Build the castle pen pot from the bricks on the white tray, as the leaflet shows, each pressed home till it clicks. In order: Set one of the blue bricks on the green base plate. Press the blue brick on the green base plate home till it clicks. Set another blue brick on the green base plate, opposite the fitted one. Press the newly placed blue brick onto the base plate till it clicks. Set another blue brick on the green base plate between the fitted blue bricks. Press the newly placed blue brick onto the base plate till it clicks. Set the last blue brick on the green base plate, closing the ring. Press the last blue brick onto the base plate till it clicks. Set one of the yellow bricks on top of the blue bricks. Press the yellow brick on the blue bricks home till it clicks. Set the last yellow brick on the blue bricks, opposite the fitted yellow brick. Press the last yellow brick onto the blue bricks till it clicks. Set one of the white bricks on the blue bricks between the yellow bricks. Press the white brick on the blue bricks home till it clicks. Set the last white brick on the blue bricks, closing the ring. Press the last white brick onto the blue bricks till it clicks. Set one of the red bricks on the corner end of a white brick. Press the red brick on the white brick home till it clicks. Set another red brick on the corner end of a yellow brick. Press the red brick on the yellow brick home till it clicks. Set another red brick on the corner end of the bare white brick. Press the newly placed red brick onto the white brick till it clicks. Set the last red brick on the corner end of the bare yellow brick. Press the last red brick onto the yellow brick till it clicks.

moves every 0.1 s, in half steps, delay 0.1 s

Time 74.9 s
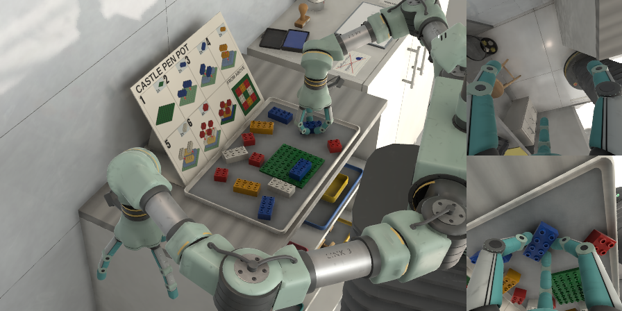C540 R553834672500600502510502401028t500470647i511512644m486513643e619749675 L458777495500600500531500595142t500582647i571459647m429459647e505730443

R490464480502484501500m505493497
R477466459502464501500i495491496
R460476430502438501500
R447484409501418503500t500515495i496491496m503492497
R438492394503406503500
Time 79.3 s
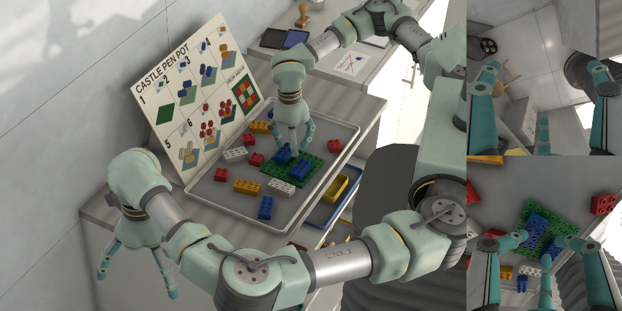C540 R541826639510599494583488446059t500457647i528520646m471520646e597746672 L458777494500600500531500595142t500582647i571459647m429459647e505730443

R508522494
R503528497i503500500
R500530500i502500500
R504534499t500497500
R507532498t500496501m499500500
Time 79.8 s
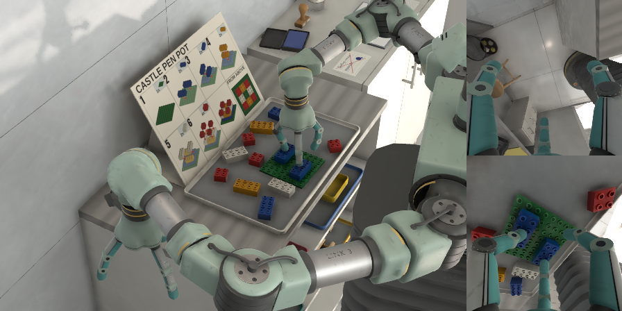C540 R542829639508600495583490446068t500460645i537522646m463522646e597747672 L458777494500600500531500595142t500582647i571459647m429459647e505730444

R507528498t500494502
Rt500493503m499500501
Rt500492503
Rt500491503
R507524498t500490503m498500502
R510510495t500489503
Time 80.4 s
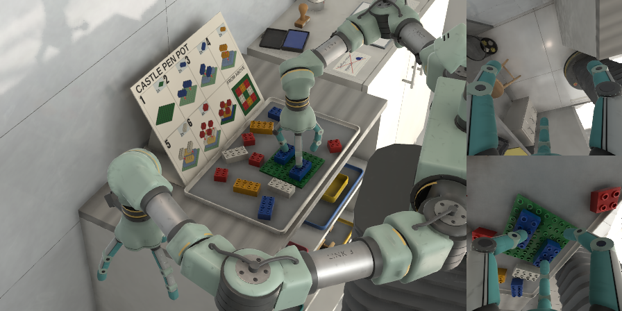C540 R542830639506600495583492445068t500460645i538522646m463522646e597748672 L458777494500600500531500595142t500582647i571459647m429459647e505730444

R513492494t500488503
R513480494t500488503m497501501
R508470501497496495500t500500502i497498500m504498500
R500470519499482497500t500511499i492495500m509495499
R495476541500464500500t500511498i496497500m505497499
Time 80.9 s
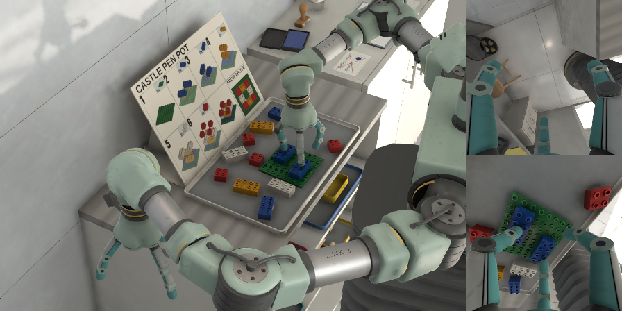C540 R543826639510599494585489448067t500457648i535520646m465520647e598746672 L457777495500600500531500595142t500582647i571459647m429459647e505730443

R489486572503436505500t500508498i496497500m505497499
R481490599502416507500t500502500i499499500m502499500
R477494617501402509500t500505499i494496499m507496499
R475498622501398509500t500501500i498499500m501499500e506482502 Le495502509
R477500623499396510500t500506498i493496498m507496498e503488503
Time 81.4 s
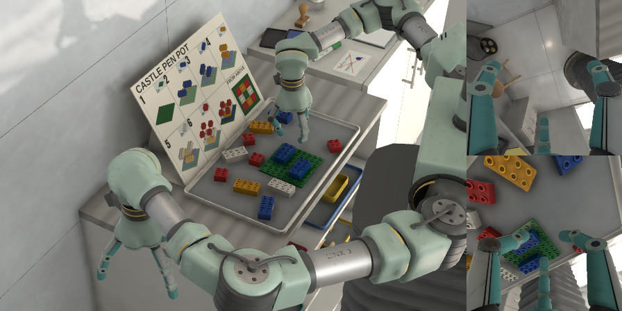C540 R539825662506600500599494512051t500466646i529516646m471516646e601742673 L458777495500600500531500595142t500582647i571459647m429459647e505730443

R478502621498396512500t500499500i500501500m500501500e497494501
R478504619497396510500t500503500i496498500m504498500
R480508615497400510500t500499501i503502501m497502501
R481510599496414507500t500499501
R486512577496432505500
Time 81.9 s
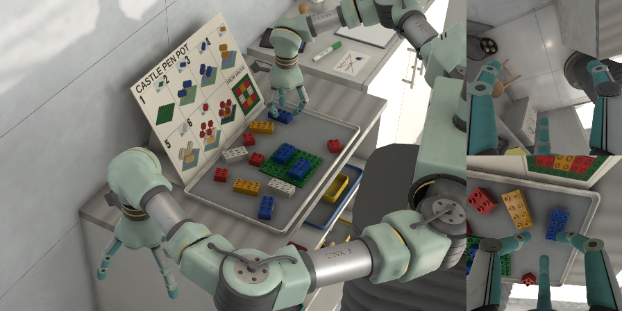C540 R534827687500600498567502574050t500467646i529517646m472517646e599742673 L458777495500600500531500595142t500582647i571459647m429459647e505730443

R492506546499456504500
R496502520
hold
hold
R503496497500500500500
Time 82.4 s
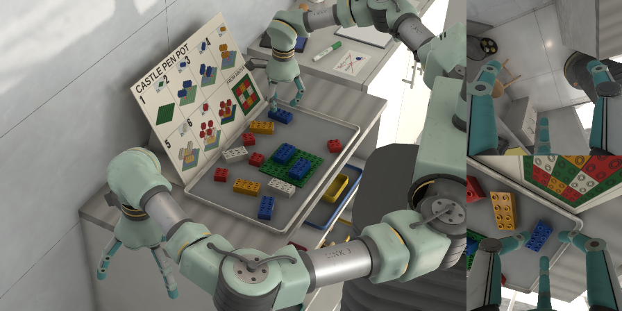C540 R533828691498600498556503583052t500466647i529517646m471517646e597743672 L458777495500600500531500595142t500582647i571459647m429459647e505730443

hold
hold
R501516498
R501534496
R501542496
R501534496t500504500i497498500m503498500
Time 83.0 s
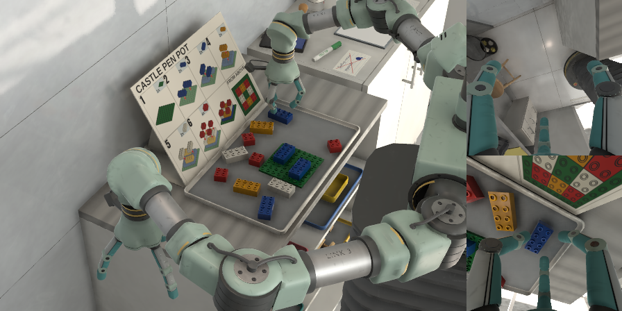C540 R533832691499600498556503583052t500466647i529517646m471517646e596746671 L458777495500600500531500595142t500582647i571459647m429459647e505730443

R503520499t500505500
Rt500505500i496498500m504498500
Rt500505500i496498500m504498500
Rt500500499i499499501
Rt500502499i500499500m500499500
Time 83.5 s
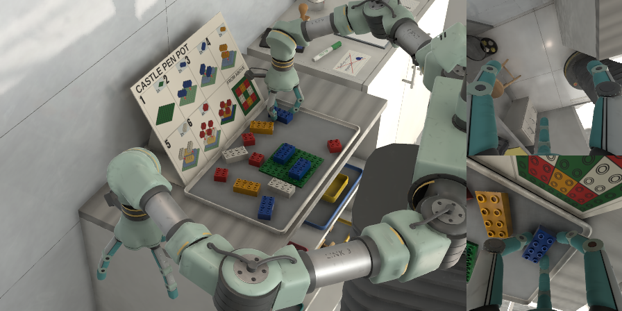C540 R532835691499600498556503583044t500471647i526516647m475515646e595747671 L458777495500600500531500595142t500582647i571459647m429459647e505730443

Rt500507498i494496498m505496498
Rt500512497i488492495m510493496
R501494496t500514495i485490493m514491494
R501480496i487490494m511492495
R502462494t500514495i493491496m507491496
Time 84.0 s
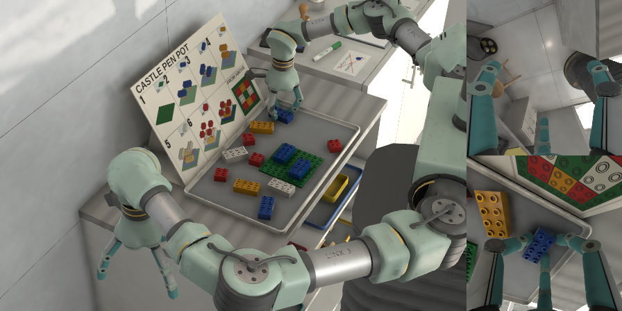C540 R533835691499600498556503583033t500472647i517514644m483514644e595747671 L458777495500600500531500595142t500582647i571459647m429459647e505730443

R508450475t500513495i500492499m501491498
R516448451i502491499m499490498
R528458414497500501500
R536468388
R542478369497498503500i502491499m499490499
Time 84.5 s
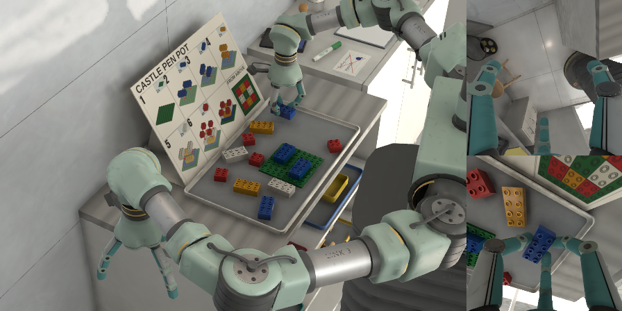C540 R536826679498600497556504583031t500471647i516513643m484513643e603741674 L458777495500600500531500595142t500582647i571459647m429459647e505730443

R542486364
R542494362497498501500i502490499m498490499
R539500367496498501500i494494497m506494497
R534506387e496504501
R528510412e490504499
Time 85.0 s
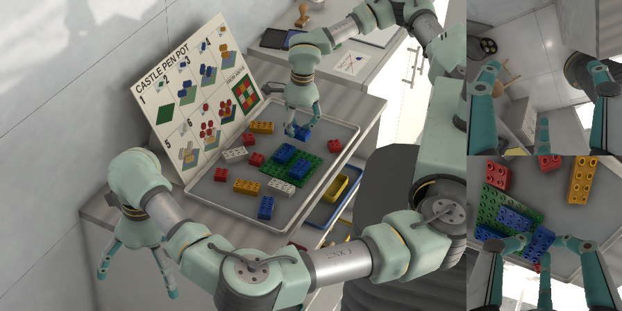C540 R544825653497600496555505584031t500471647i516513644m485513644e609741675 L458777495500600500531500595142t500582647i571459647m429459647e505730443

R519508447497500501500e488502498
Ri498493498m502492497
hold
hold
R497504501496500499500
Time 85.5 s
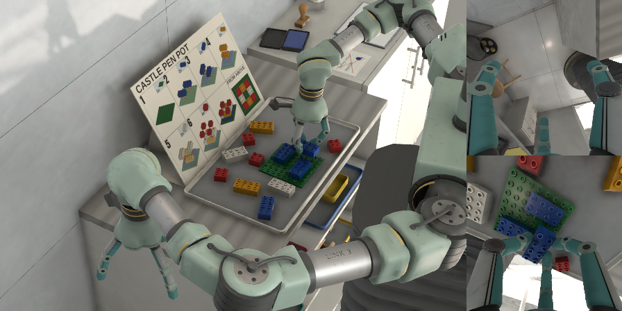C540 R546826644496600495555507584029t500471646i514513643m487513643e609741674 L458777495500600500531500595142t500582647i571459647m429459647e505730443

R495510503496498501500
R497520501496498501500
R500524500
R498524499
R494518498
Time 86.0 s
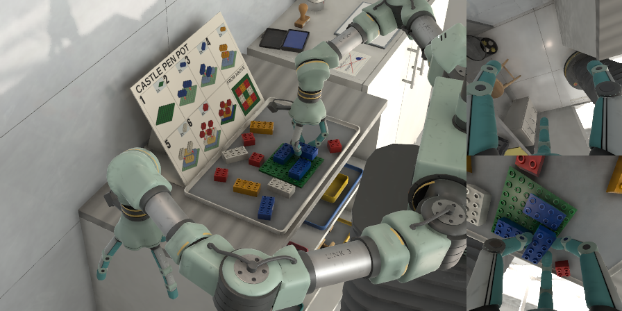C540 R546830644496600492554509584029t500471647i514513643m487513642e608743674 L458777495500600500531500595142t500582647i571459647m429459647e505730443

R495514496
R499510497
R503512499
R503510499
R503506499
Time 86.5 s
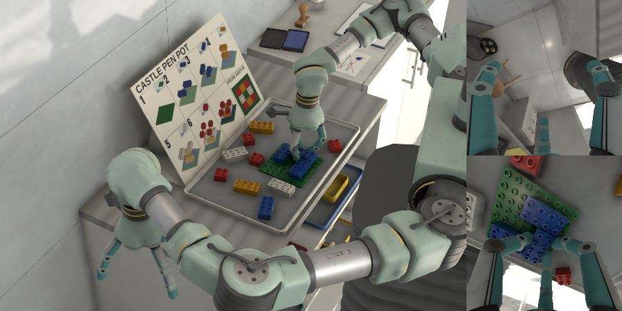C540 R545833644496600492554509584029t500471646i513513643m487513642e606745674 L458777494500600500531500595142t500582647i571459647m429459647e505730443

hold
hold
R503500499t500510497i498495499m502495499
R503494499t500503499i500498500m501498500
R503484499503500497500t500499500i501500500m499500500
R503476499508500494500t500498500i502501500m498501500
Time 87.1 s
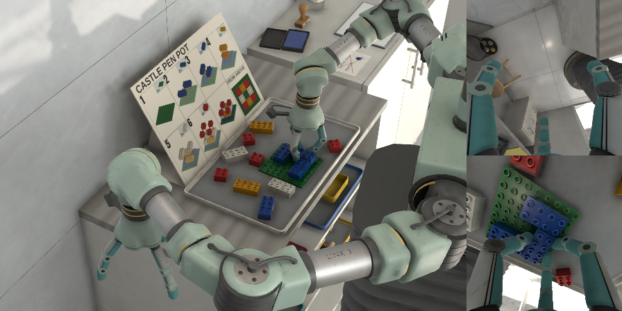C540 R545833644496600493554508584030t500470647i514514643m487514643e606745674 L458777495500600500531500595142t500582647i571459647m429459647e505730444

R506466502516500490500t500497500i503501500m497501500
R512462508520500490500t500497499i504502500m496502500
R526466523523500487500t500489500i516506503m484506503
R538478538523500487500t500489500i519507503m481507503
R536494533i517506503m483505503
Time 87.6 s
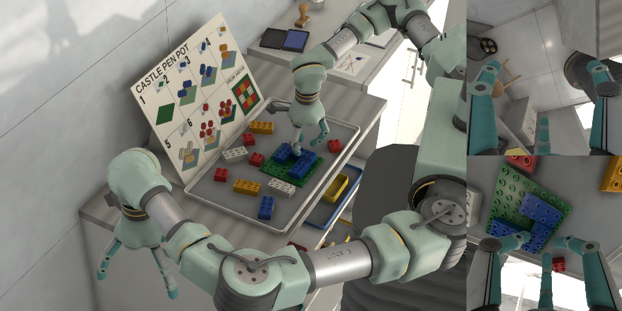C540 R549827648505600506554492584056t500459647i527519645m473519645e604740674 L458777494500600500531500595142t500582647i571459647m429459647e505730443

R521508519i510503501m490503502
R507520504503500499500m495501501
R500528500i503500500m497501500
R501530498
R502534501m499500500
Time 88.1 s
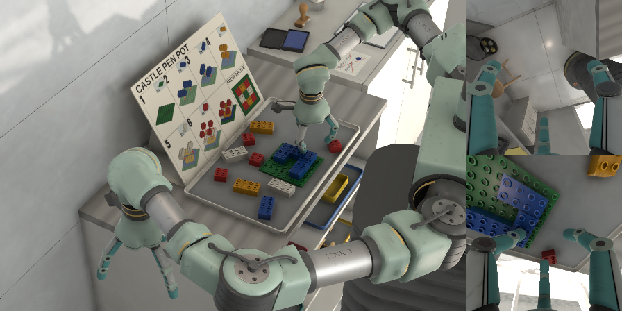C540 R551829650506599509554489584069t500459645i537522646m463522646e604741674 L458777494500600500531500595142t500582647i571459647m429459647e505730444

R504530501t500495501
Rt500492503
R506526506t500490504
Rt500488504
Rt500486504
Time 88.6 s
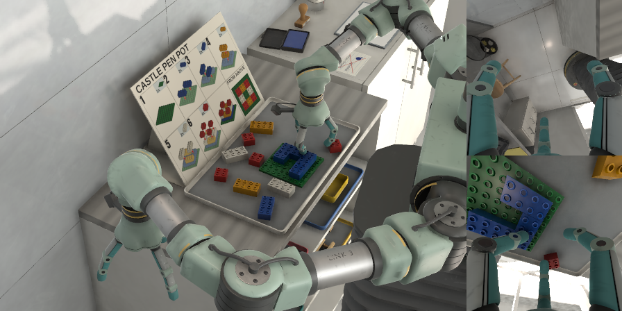C540 R550830649504600508553491584067t500463644i538522646m462522646e605742674 L458777494500600500531500595142t500582647i571459647m429459647e505730444

R506522506t500485504
R508508509t500484505
R509492511t500482505
R509478511t500483504
R506470502506504496500t500498502i497498500m503498500
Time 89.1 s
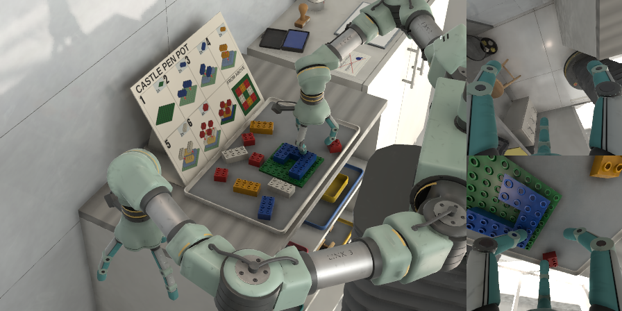C540 R551829651505600508554490584072t500456648i538522646m462522646e606741674 L458777494500600500531500595142t500582647i571459647m429459647e505730444

R492470479503514499500t500506498i496498500m508495500
R480476451500528500500t500505497i496498500m504498500
R461486420497548503500t500507498i496498500m504498500e430500484
R446492394496564505500t500506499i496498500m503498500
R436496379496574507500t500505500i496498500m503498500
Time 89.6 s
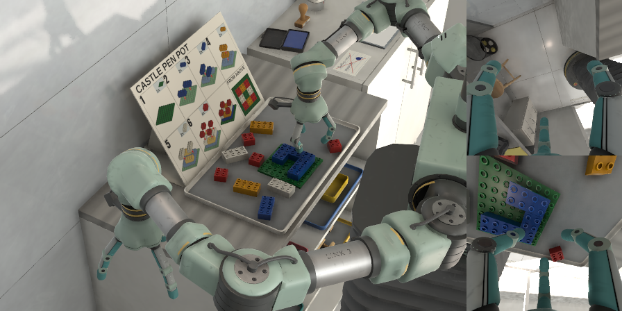C540 R547825643507600507569490572062t500458647i533519646m468519647e597740672 L458777494500600500531500595142t500582647i571459647m429459647e505730443

R434498372495578509500t500505500i497498500
R437500370495578509500t500504500
R438502373496580511500i496498499m504497499
R436506372496580511500t500502500i499500500m501500500
R437508377499578510500t500503499i496498499m504498499
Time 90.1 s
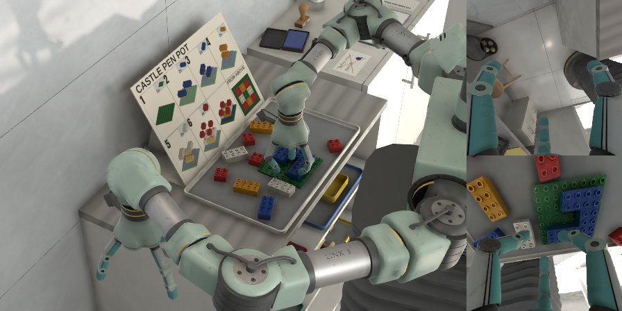C540 R532825615503600501597497523051t500465646i529516646m472516646e575747662 L458777494500600500531500595142t500582647i571459647m429459647e505730443

R447512392499566508500t500501500i501501500m499501500
R459512418500550506500i501501501
R477508453498530506500i502501501m498501501
R492502480499514504500
hold
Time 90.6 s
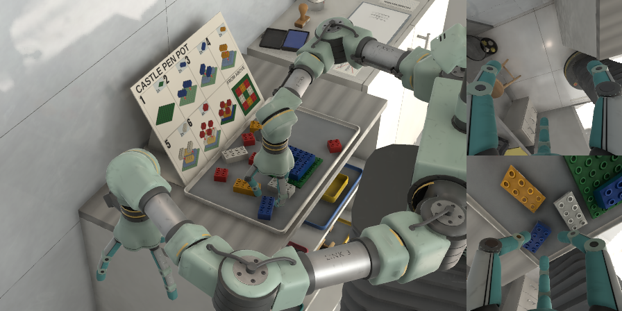C540 R522827596498600500598502482052t500466646i529517647m471517647e563754653 L458777494500600500531500595142t500582647i571459647m429459647e505730443

hold
hold
hold
hold
hold
R504500501
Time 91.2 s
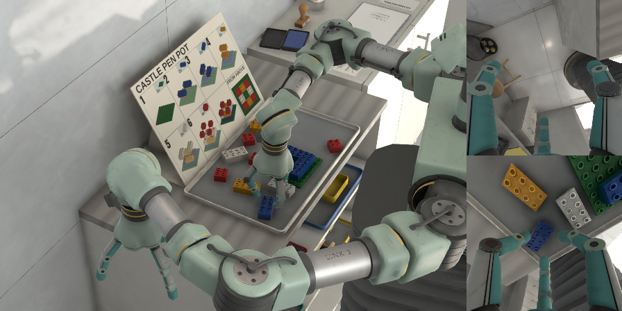C540 R522827596497600500598503482052t500466646i529517647m471517647e563754653 L458777494500600500531500595142t500582647i571459647m429459647e505730443

hold
hold
R502516501500504500500
R500534500500506500500
R500542500
R500534500t500504500i496498500m504498500
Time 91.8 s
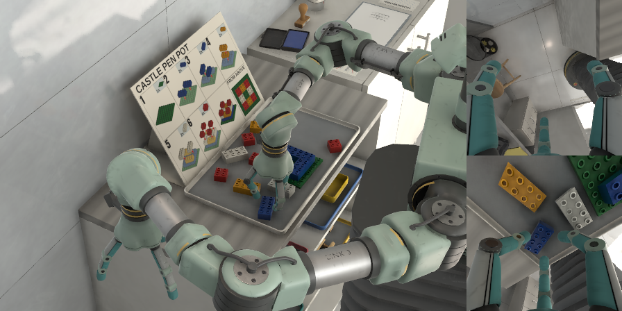C540 R522831596498600501598502480052t500466646i529517647m471517647e563757652 L458777494500600500531500595142t500582647i571459647m429459647e505730443

R502520501i496497500m505497500
Rt500504500i496497500
Ri496497500m505497500
Ri497498499m503498499
Rt500507498i492495497m508495497
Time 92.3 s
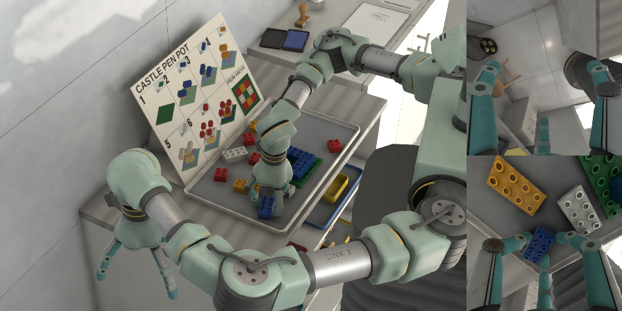C540 R522835596498600501598503480042t500469647i525515647m476514647e563759652 L458777494500600500531500595142t500582647i571459647m429459647e505730443

Rt500512496i487492494m512492494
Rt500513495i487491494m512492494
R503496499t500515495i491491496m509491496
R503484499t500513496i493492497m508492497
R502470501500504500500
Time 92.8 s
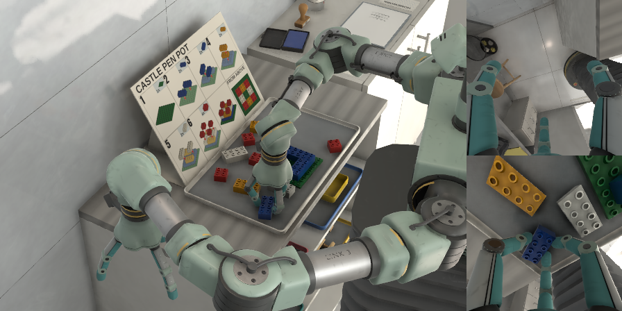C540 R522834596498600501598503480030t500470646i515513644m486513644e563759652 L458777494500600500531500595142t500582647i571459647m429459647e505730443

R505454512500518500500m506491496
R507448523500538500500
R512456542499566502500t500514495i496492497m502492497
R514470553501588503500
R516482562501602503500
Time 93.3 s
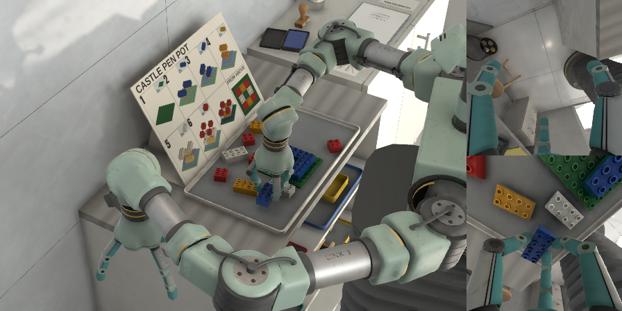C540 R523826602497600501586503449028t500470647i514513644m488512643e568756656 L458777494500600500531500595142t500582647i571459647m429459647e505730443

R518488562502606501500i497491497m501492498e541506528
R516490562502606501500
R516492562502606501500
R516496562502606501500
R515500564502606501500i498490497m500491498
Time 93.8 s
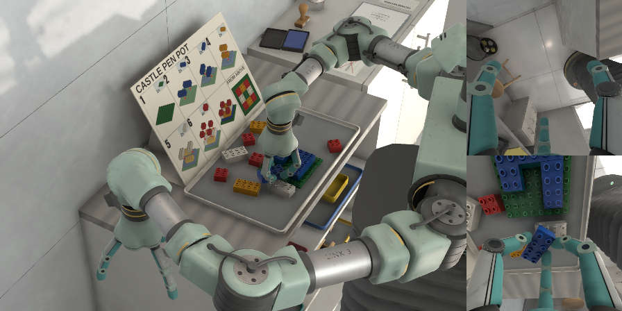C540 R526824616499600504523504403028t500470647i514512644m487512643e577758662 L458777494500600500531500595142t500582647i571459647m429459647e505730443

R515502564502606501500
R516504562504604501500
R514506553502588501500
R510508539502568501500
R507504523502540501500i499489497m499491499
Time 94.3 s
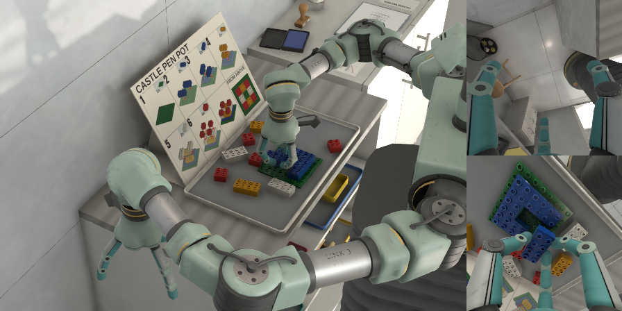C540 R529826628502600505454506411028t500470647i514512643m487512643e586762665 L458777494500600500531500595142t500582647i571459647m429459647e505730443

R503502509
R501498503500506500500
hold
hold
R502500494501496503500
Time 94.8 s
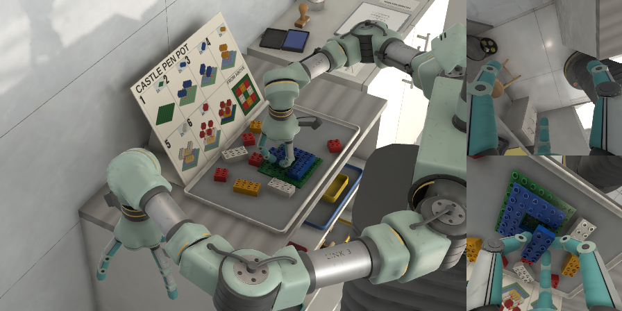C540 R529826629503600505446506416028t500469647i514512643m487511643e586762665 L458777494500600500531500595142t500582647i571459647m429459647e505730443

R501502490501494503500i500489498m499491499
R501504490501494503500
R502506494
R501514498
R503522499m497491499
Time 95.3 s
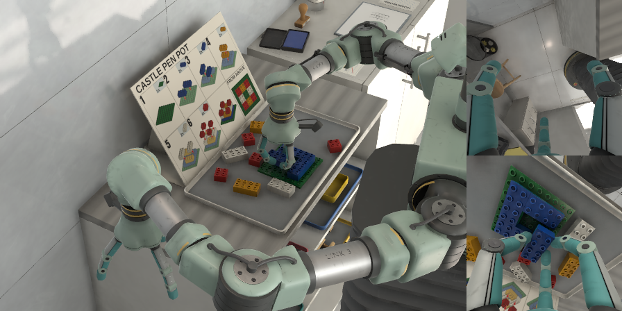C540 R529828628501600506449506414028t500469647i515511644m487511644e586763665 L458777494500600500531500595142t500582647i571459647m429459647e505730443

R506524500
R508518501
R508514502
R506512502
R504512501
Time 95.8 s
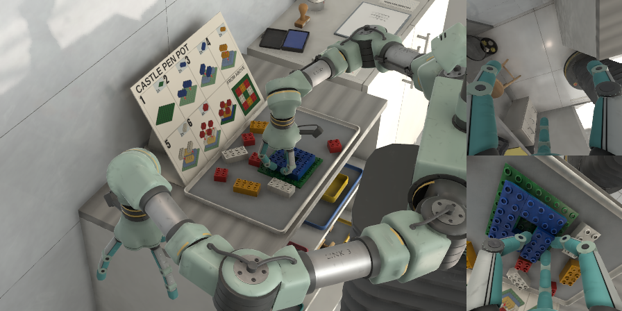C540 R530833629501600506449506414029t500469647i514511644m486511644e587766665 L458777494500600500531500595142t500582647i571459647m429459647e505730443

R503510499
hold
hold
R502506501
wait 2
R502500501t500508498i500496499m499497500
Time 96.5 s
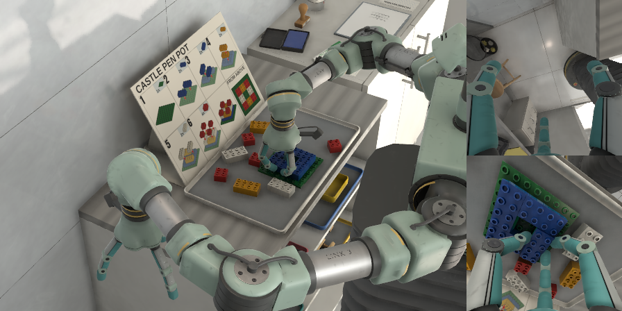C540 R530833628501600506449506414029t500468647i514511644m487510643e587766665 L458777494500600500531500595142t500582647i571459647m429459647e505730443

R502494501t500501500i499500500m500500501
R502486501495500503500t500498500i501501500m499501500
R502476501492500504500t500497500i503501500m497501500
R499466497486500506500t500497500i504501500m496501500
R492462491482500509500t500493499i512505501m487506501
R478468476478500510500t500488499i519509502m480509502
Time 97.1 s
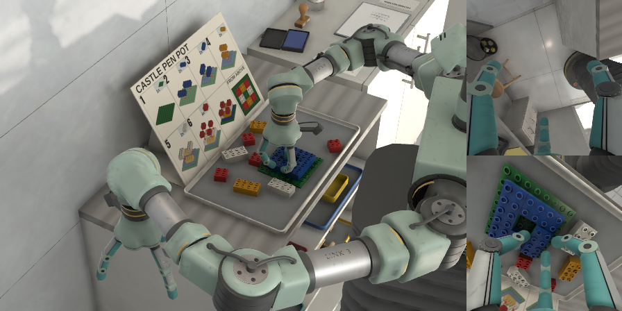C540 R529828628498600498449497414045t500461647i522515644m479515644e590765666 L458777494500600500531500595142t500582647i571459647m429459647e505730443

R467480464480500510500t500492499i517508502m482508502
R471496467486500506500t500497500i512505502m488505502
R483510482492500504500m494503501
R496520494
R503528499m498501500
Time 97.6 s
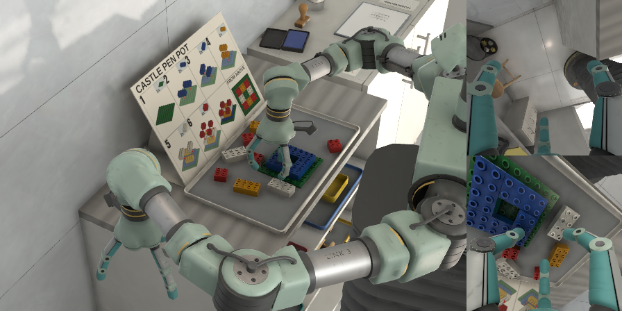C540 R524828623494599490449488415070t500456646i537522647m463522647e588767665 L458777494500600500531500595142t500582647i571459647m429459647e505730443

R504530499i501500500
R504536499m499500500
R503534499
Rt500498502
Rt500497503
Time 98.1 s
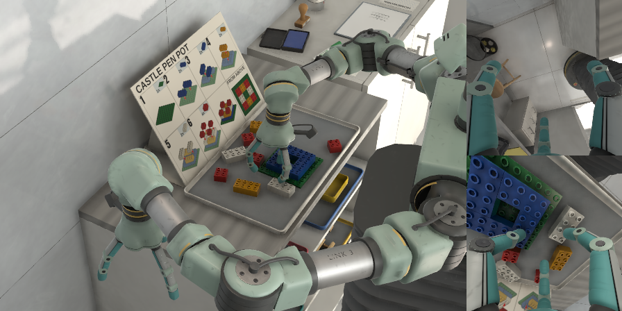C540 R524830623495600493448491415070t500458645i538522647m462522647e587768664 L458777494500600500531500595142t500582647i571459647m429459647e505730444

hold
Rt500496503
R505526497t500496503
R503512497
R500494494t500496503
